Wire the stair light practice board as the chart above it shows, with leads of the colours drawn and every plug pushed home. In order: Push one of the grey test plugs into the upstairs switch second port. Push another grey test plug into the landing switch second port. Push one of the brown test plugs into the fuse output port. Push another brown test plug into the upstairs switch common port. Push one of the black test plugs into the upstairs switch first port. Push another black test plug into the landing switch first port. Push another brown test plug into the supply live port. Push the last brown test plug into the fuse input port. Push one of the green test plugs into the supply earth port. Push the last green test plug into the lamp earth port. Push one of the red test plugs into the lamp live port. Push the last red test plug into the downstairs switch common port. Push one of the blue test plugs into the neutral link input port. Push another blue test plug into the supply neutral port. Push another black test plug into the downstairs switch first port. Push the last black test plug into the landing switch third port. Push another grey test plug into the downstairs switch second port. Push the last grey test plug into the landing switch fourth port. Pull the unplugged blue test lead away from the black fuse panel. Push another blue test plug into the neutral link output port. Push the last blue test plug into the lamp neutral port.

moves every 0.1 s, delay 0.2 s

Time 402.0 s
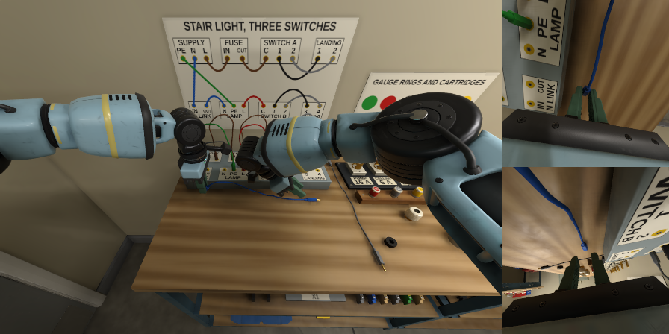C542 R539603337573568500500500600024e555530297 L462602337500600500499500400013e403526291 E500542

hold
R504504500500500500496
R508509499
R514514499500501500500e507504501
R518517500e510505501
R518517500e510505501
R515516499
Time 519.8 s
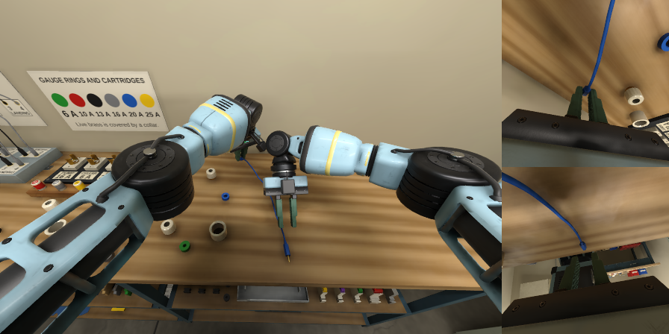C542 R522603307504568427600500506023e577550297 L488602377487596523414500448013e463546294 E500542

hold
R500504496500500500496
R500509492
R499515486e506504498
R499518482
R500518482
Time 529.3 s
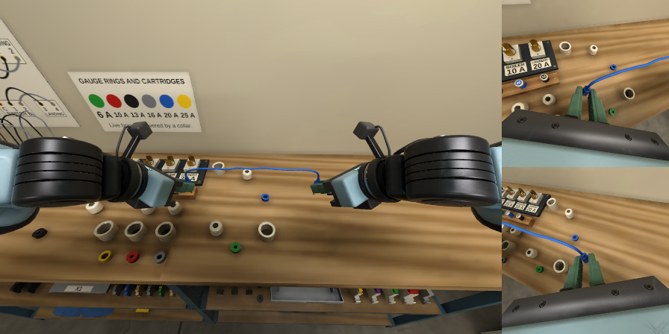C542 R537574316467575557587501549013e628535263 L462574317535574558586499449013e366537265 E500542

B500531500
B500532500
B501532500
B501533500
B501534499
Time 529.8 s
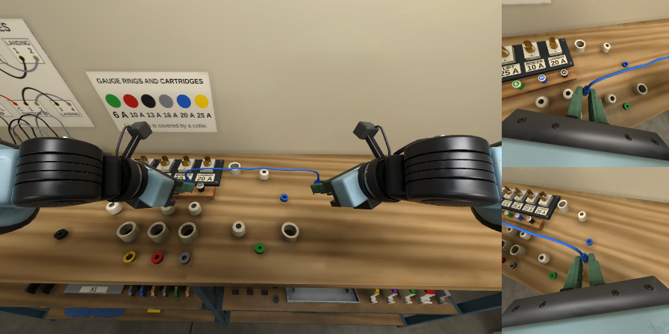C542 R537574316467575557587501549013e627535263 L462574317535574558586499449013e366537265 E500542

B501535499
B501536500
B501537500
B501537500
B501537500
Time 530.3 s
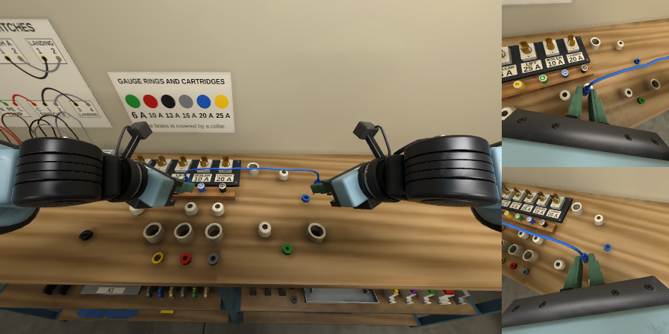C542 R537574316467575557587501549013e627535263 L462574317535574558586499449013e366537265 E500542

B501538500
B501539499
B501539499
B501540500
B501540500
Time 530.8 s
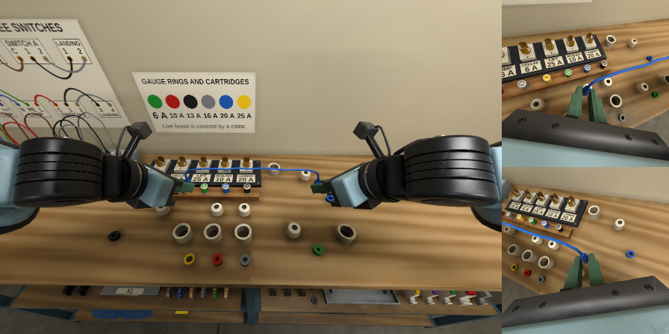C542 R537574316467575557587501549013e627535263 L462574317535574558586499449013e366537265 E500542

B501540500
B501541499
B501541499
B501542500
B501542500
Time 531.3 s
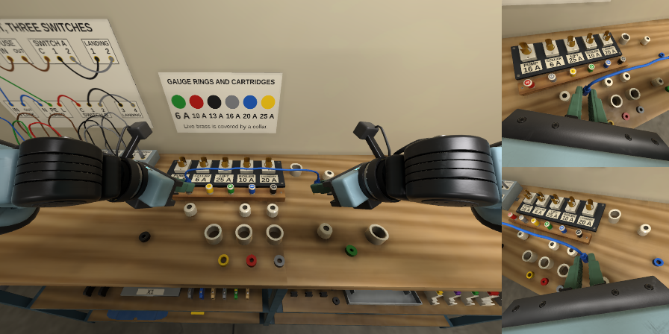C542 R537574316467575557587501549013e627535263 L462574317535574558586499449013e366537265 E500542

B501542500
B501541499
B501541499
B501542500
B501542500
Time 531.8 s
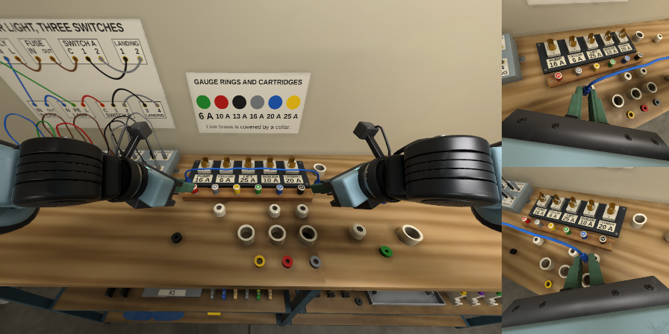C542 R537574316467575557587501549013e627535263 L462574317535574558586499449013e366537265 E500542

B501542500
B501542499
B501542500
B501542500
B501541500
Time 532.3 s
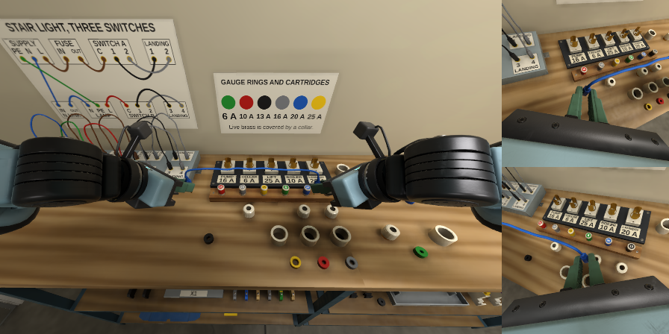C542 R537574316467575557587501549013e627535263 L462574317535574558586499449013e365537265 E500542

B501541499
B501540499
B501540500
B501540500
B501540500
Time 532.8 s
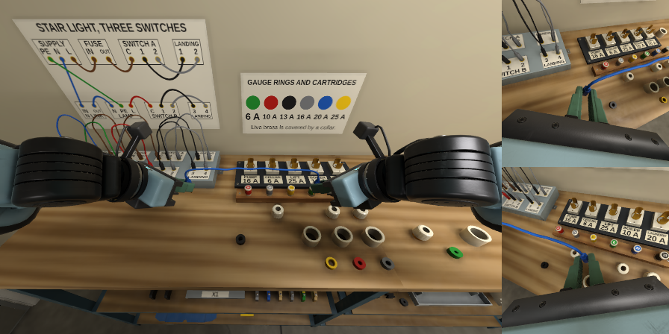C542 R537574316467575557587501549013e627535263 L462574317535574558586499449013e366537265 E500542

B501539499
B501539499
B501538500
B501537500
B501537500
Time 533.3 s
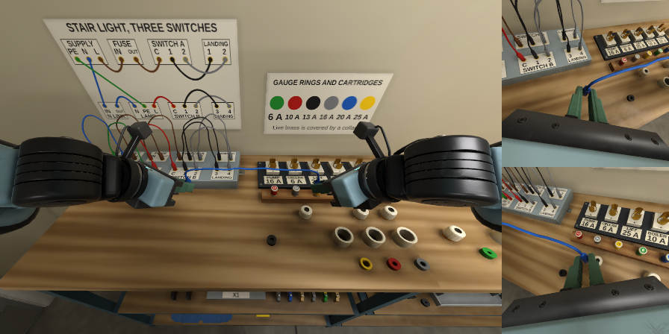C542 R537574316467575557587501549013e627535263 L462574317535574558586499449013e366537265 E500542

B501536499
B501535500
B501535500
B501534500
B501533499
